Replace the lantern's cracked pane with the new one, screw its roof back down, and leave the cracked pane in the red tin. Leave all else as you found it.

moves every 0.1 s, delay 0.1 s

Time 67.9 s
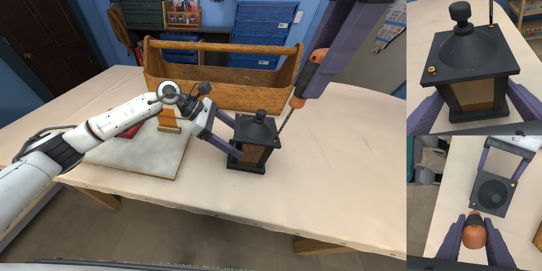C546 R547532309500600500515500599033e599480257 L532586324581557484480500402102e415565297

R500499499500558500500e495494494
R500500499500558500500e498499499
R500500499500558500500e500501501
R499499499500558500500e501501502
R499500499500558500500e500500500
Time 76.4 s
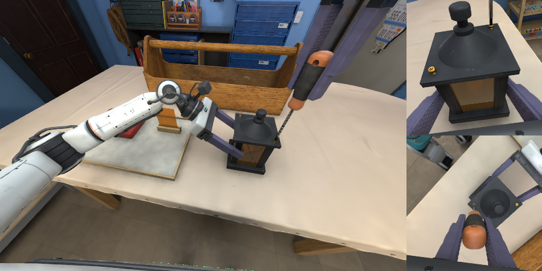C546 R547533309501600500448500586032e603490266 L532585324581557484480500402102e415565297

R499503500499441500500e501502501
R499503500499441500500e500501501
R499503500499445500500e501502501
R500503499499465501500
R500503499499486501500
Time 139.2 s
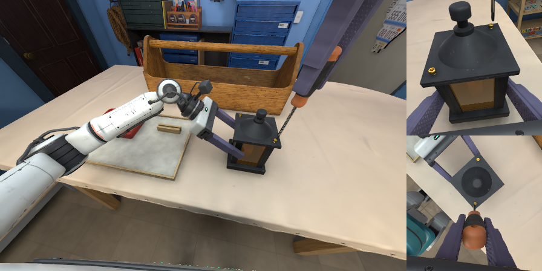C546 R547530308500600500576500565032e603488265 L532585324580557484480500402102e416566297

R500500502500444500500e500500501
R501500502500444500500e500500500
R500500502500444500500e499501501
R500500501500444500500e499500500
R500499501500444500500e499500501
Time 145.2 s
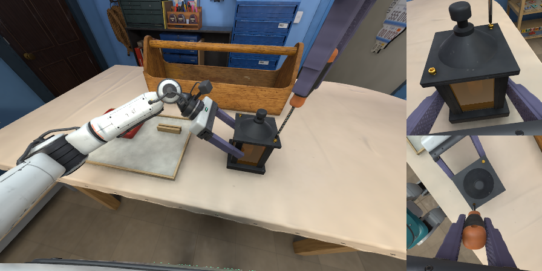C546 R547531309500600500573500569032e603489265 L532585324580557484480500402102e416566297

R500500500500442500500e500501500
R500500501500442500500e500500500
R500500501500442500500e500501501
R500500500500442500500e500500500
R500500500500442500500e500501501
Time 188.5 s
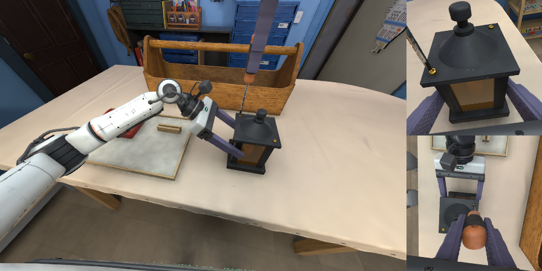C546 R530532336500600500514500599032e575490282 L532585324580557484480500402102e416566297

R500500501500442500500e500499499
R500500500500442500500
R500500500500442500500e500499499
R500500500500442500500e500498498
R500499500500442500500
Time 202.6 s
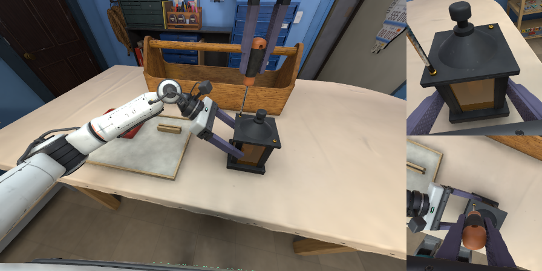C546 R530534336500600500600500500032e570480274 L532585324580557483480500402102e416566297

R500503501
hold
hold
R500503501500514500500
R500503501501525500500e502500500
R500503501501518500500
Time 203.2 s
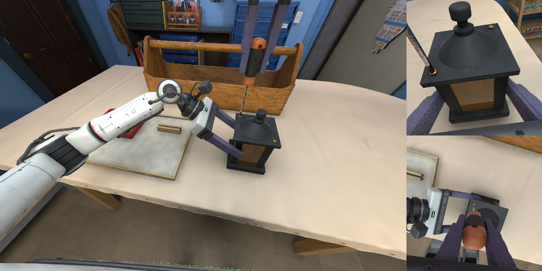C546 R530534336500600499599500487032e569480274 L532585324580557483480500402102e416566297

R500503501500507500500
hold
hold
R500502501500498500500
R500500501500495500500
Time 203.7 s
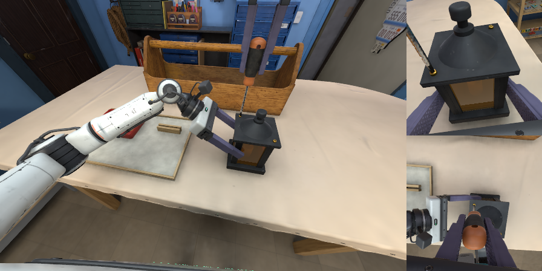C546 R530534336500600500596500473032e569480274 L532585324580557483480500402102e416566297

R500497501501495500500
R500493500
R500490500
R500491500
R500494500
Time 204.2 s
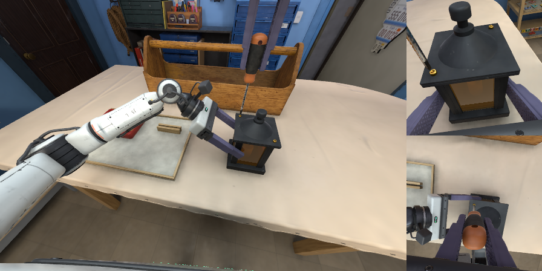C546 R530531336500600500598500478032e569480274 L532585324580557484480500402102e416566297

R500498500
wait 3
L500499500500500500520
R499499501502499500500
R499499501504498499500
R499499501505498498500
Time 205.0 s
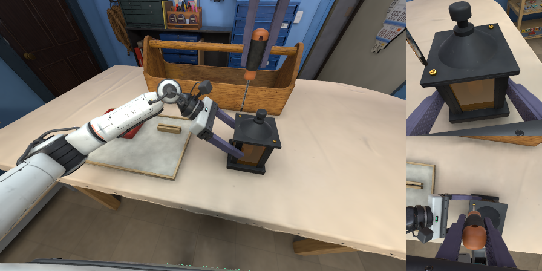C546 R529530336500600502598500479032e569479273 L532585324580557484480500402102e416566297

R499499501506498498500
R498498502507497498500 L499500501
R497497503509496497500 L494497502
R497497503511496497500 L486491503
R497497502511496497500 L474482504
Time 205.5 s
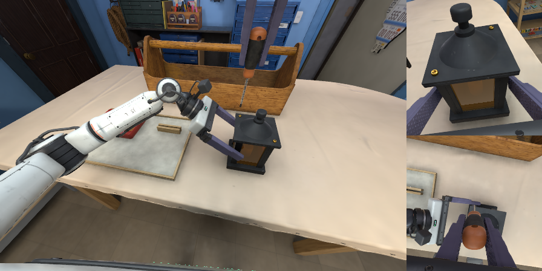C546 R529529337504599514599498484032e570476269 L531584324580557484480500402122e415566297

R497497502511495496500e509495490 L465474507
R496497503511495496500 L461469510498496500500
R496498503511495497500 L462466513496492501500
R496498502511495497500e508496491 L467464516494485503500
R497498502512495496500e510499494 L474464519491478504500
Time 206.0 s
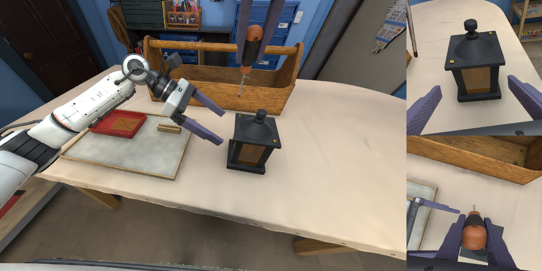C546 R527528339509593535599494492032e574472262 L513570329581557487486497401122e404559294

R497499503512496496500 L480467520489474504500
R496499503511496497500 L484470520489473504500
R496500503511495497500e506498494 L485471519489473504500
R497501502511495496500e508501498 L485471518489473504500
R497501502511495496500 L485471519489473504500
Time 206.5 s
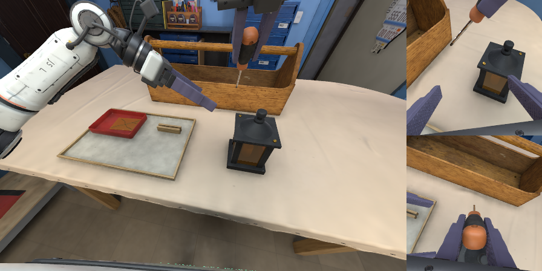C546 R525527340511582556599488499032e578471258 L502552339576564513533479408122e396545293

R496501503511495497500e506501498 L484471519489473504500
R496501502511496497500e507503502 L484471518489473504500
R496502502511496496500e504502501 L484472517489472504500
R496502502512495496500e503501501 L485472517489472504500
R496501502512495496500e504503503 L487472516489473504500
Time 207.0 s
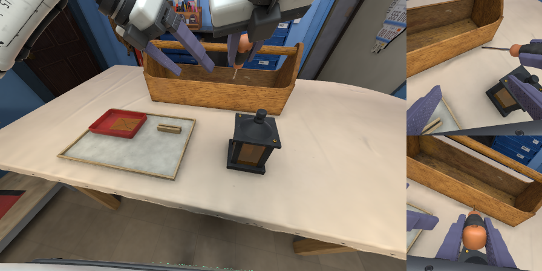C546 R523528341510568573598481504032e581471258 L493536349558574534575467442122e399528295

R496501502511495497500e502502503 L495474516490473504500
R496502502511496497500 L506477515490474504500
R496502501510496497500 L525484512491478503500
R497501501508496497500 L541492508493482503500
R498501501506497498500 L548499505496487502500
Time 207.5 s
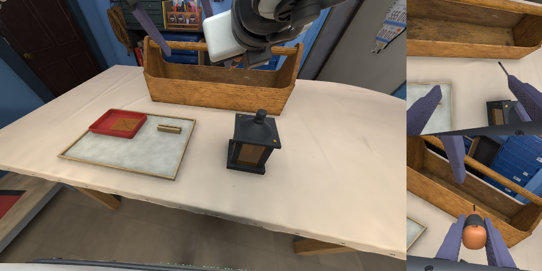C546 R520529343507549587596472508032e582472258 L497523358533586540594467494122e425507299

R498501500505498498500e501504505 L547502503498491501500
R498500500504499499500 L535502502499495501500
R499500501503499499500e503505507 L523501501499497500500
Re503504506 L511500501
hold
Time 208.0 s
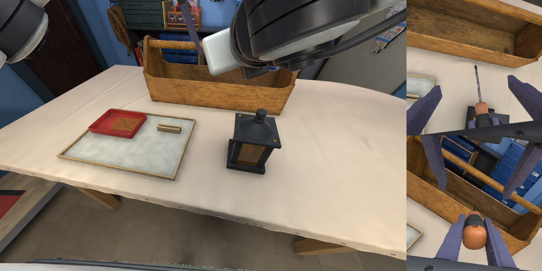C546 R519529343505542591595469509032e582473260 L515524359525588540595469508122e442502299

hold
hold
L502503497500500500460
L503507493500500500460
L504513489500500500460
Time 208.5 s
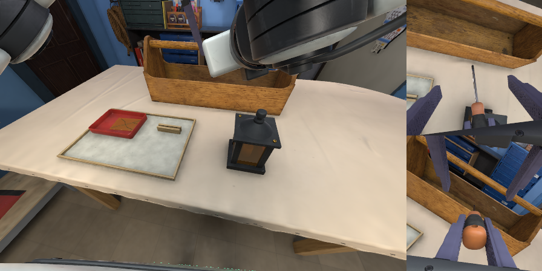C546 R519530343505542591595469509032e582474261 L516524359525588540595469508122e443503299

L505516487500500500460
L505516488500500500460
L504513490500500500468
L504510493
L503507495
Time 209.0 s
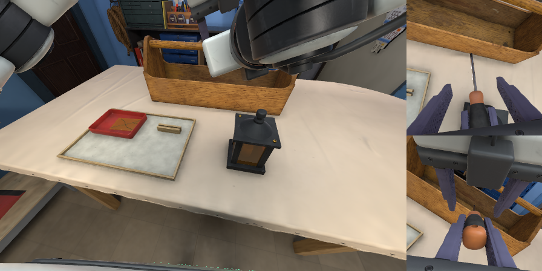C546 R519530343505542591595469509032e582474261 L518532353525588541595469508082e439506301

L502504497
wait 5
L500500500500500500460
L500500500500500500460
L500500500500500500460
hold
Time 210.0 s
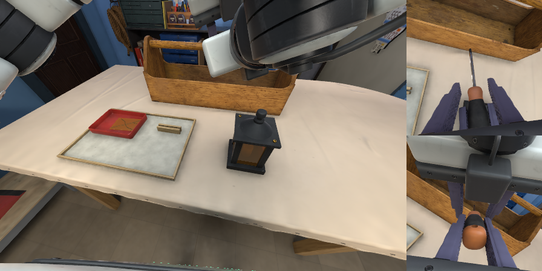C546 R519530343505542591595469509032e582474261 L519534351525588540595469508050e439507301

hold
L500500500500500500471
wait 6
R500500500500500500524
hold
hold
hold
hold
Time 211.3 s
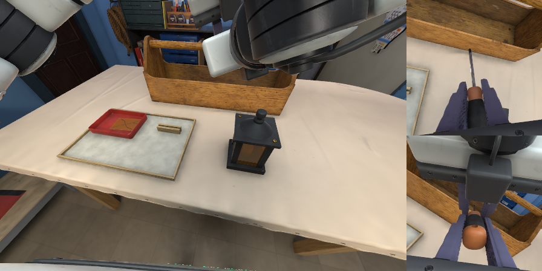C546 R519530343505542591595469509032e582474261 L519534351525588540595469508026e439507301

hold
hold
hold
R500499497 L500500503
R500498493 L500503510
R500496488 L500507521
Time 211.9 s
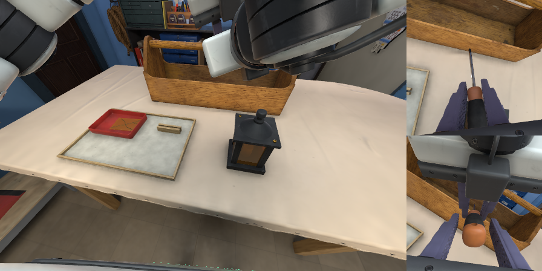C546 R519529342505542591595469509056e582474261 L519534353525588540595469508026e439507301

R500495483 L501510534
R500494482 L492514532502505500500
R500495486 L476517517505513499500
R498497491 L462516500507520498500
R498499496 L456515488508524498500
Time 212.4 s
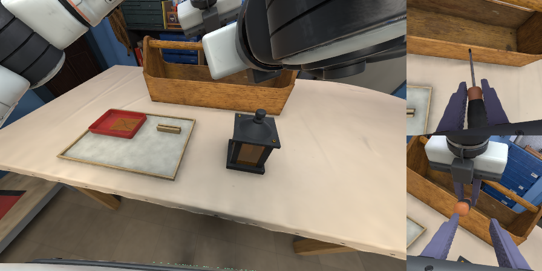C546 R519527334505542591595469509056e583472257 L513541365531586541595468494026e436513303

L457515481508525498500
L458515479507525499500
L457514479507525499500
L456514479507525499500
L455515479507525499500
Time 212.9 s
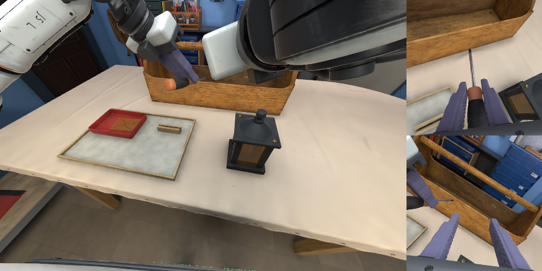C546 R519527334505542591595469509056e584472256 L489549355552579534580470448026e401529296

L456515479507525499500
L456515479507525499500
L456515478507525499500
L455515478507525499500
L455515479507525499500
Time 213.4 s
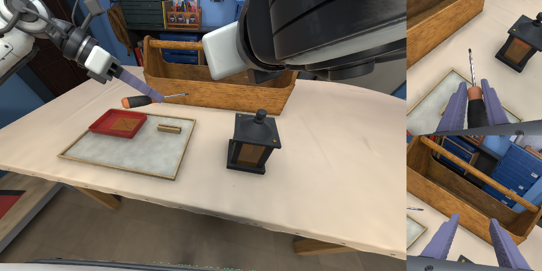C546 R519527334505542591595469509056e584472256 L462558342567573516542480412026e378542276

L455515478507525499500
L454515478508525499500
L455517479508525499500
L456521479507524499500
L461528481506521500500
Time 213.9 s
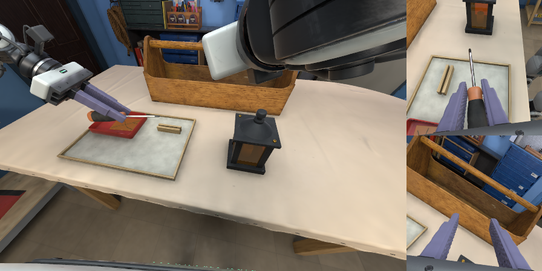C546 R519527334505542591595469509056e584472256 L440566331571570496502493400026e372545267

L468537485505517500500e496505491
L479545491504512500500e497506492
L490550496502506500500e498508493
L497547499
L500538500
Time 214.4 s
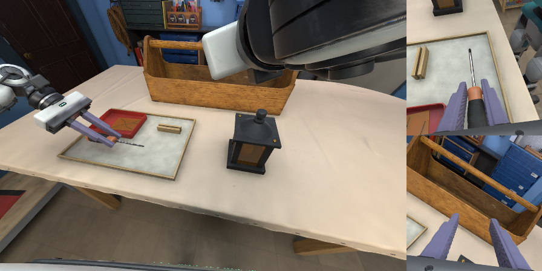C546 R519526334505542591595469509056e584472256 L428589325570570485479499402026e370548262

L500527500
L500517500
L500509500
hold
hold
